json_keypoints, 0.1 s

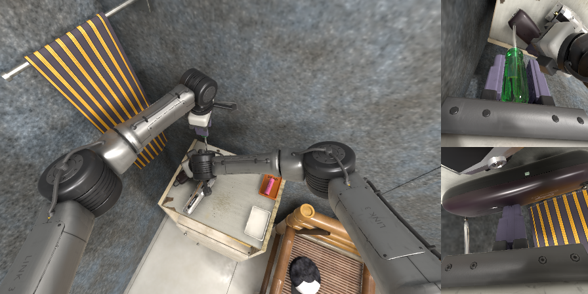R 587 30 53, 52 23 -82, -41 91 0, 0. L 628 -28 203, 0 -1 -100, -92 38 0, 28. Base. Head -10 60. Camera 226 -12 767, 49 -9 -87, -17 -98 0
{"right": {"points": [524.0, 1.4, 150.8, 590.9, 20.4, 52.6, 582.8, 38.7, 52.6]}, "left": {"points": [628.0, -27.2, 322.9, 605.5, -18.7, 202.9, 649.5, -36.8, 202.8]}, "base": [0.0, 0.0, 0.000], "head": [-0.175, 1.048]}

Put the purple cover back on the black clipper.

{"right": {"points": [523.9, 1.4, 147.8, 590.9, 20.4, 49.6, 582.8, 38.7, 49.6]}, "left": {"points": [627.1, -26.9, 317.9, 617.3, -23.8, 197.9, 635.8, -31.4, 197.9]}}
